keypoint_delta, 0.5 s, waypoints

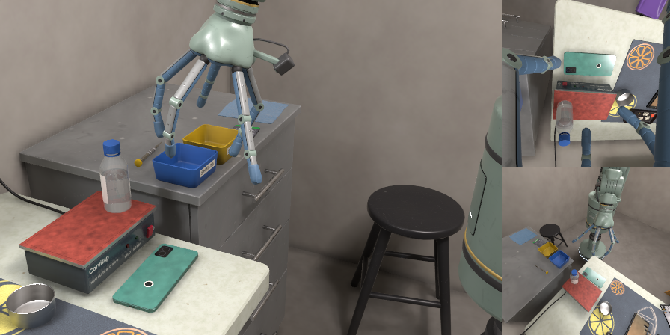R -80 348 777, -29 95 -5, -89 -29 -35, 104, tips 0 -65 192, 135 -44 169, 32 44 192, -32 44 192, -135 -44 169. Camera 580, 1 45 90, 100 -1 0

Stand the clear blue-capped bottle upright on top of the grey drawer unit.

R447507563457497474485482553t500515498i503499497m494491499r506491499l497499497
